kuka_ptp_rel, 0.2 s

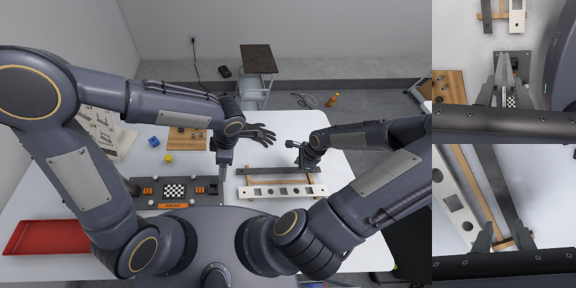R joints 39 31 14 118 -50 32 -60, 360 -357 88, 0 0 -100, 97 -26 0, 36. L joints -24 31 29 112 -31 61 -23, 308 -27 259, 0 0 -100, -100 9 0, 29. Torso joints 537. Base. Head 0 58. Camera 42 -1 786, 53 0 -85, 0 -100 0

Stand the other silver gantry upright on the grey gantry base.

R: PTP_REL {A1 -0.07, A2 0.26, A3 0.03, A4 -0.32, A5 0.06, A6 0.20, A7 -0.03}
L: PTP_REL {A1 0.12, A2 0.23, A3 -0.08, A4 -0.26, A5 -0.04, A6 0.06, A7 -0.21}
L: GRIP(15.5)
SET_base({forward -23.9, left 2.9, turn_left 4.55})
